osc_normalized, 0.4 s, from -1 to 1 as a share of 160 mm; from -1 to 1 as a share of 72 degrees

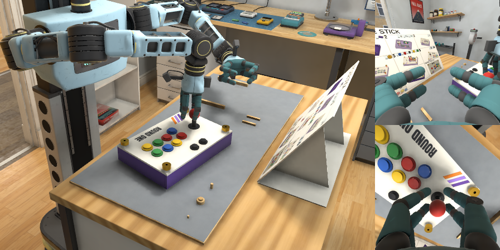R 466 58 116, -6 -6 -100, -68 73 0, 22, tips 18 -19 131, 19 19 131, -19 22 132, -19 -22 132. L 529 269 177, 78 -63 -7, -63 -78 1, 39, tips 18 28 112, 19 -28 112, -19 -27 112, -19 27 112. Base. Camera 1082 -743 679, -52 68 -52, 78 63 3

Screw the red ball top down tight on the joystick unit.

[0.000, 0.000, 0.000, -0.001, 0.001, 0.014, 0.22, 0.000, -0.069, 0.000, 0.000, 0.069, 0.000, 0.000, 0.068, 0.012, 0.000, -0.063, 0.012, 0.000, 0.000, 0.000, 0.000, 0.000, 0.000, 0.30, 0.000, 0.000, 0.000, 0.000, 0.000, 0.000, 0.000, 0.000, 0.000, 0.000, 0.000, 0.000, 0.000, 0.000, 0.000]
